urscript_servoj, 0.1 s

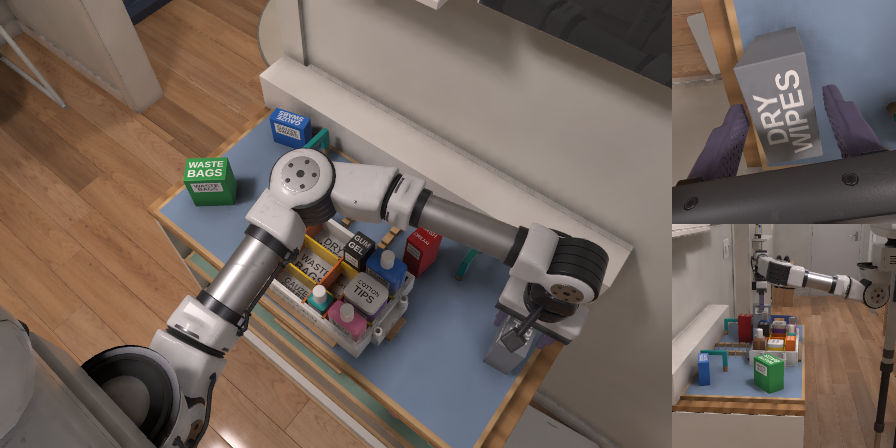R joints -13 102 89 91 78 91 94, 697 -302 121, 0 0 -100, -13 99 0, 60. Torso joints 596. Base. Camera 319 -255 908, 38 34 -86, 64 -77 -3
servoj([-0.2236, 1.7759, 1.5483, 1.5883, 1.3623, 1.5906, 1.6469])
rq_move(115)
set_torso([0.596])
set_base([0.000, 0.000, 0.0000])

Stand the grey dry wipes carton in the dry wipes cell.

servoj([-0.2245, 1.7748, 1.5492, 1.5906, 1.3640, 1.5885, 1.6466])
rq_move(162)
